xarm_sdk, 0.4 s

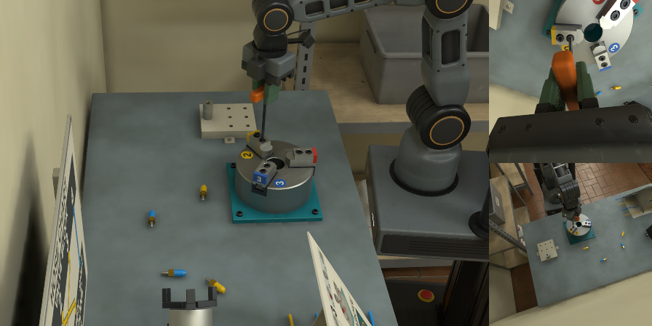R 439 83 233, 0 0 -100, -78 63 0, 17. Base. Camera 469 1470 1162, 0 -78 -63, -100 -4 5
arm.set_servo_cartesian([439.5, 82.9, 232.8, 179.9, 0.2, -129.0])
arm.set_gripper_position(157)
base.move(0.0, 0.0, 0.0)

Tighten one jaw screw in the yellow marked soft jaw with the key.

arm.set_servo_cartesian([439.6, 83.0, 237.4, 179.9, 0.1, -116.4])
arm.set_gripper_position(2)
base.move(0.1, 0.0, 0.0)
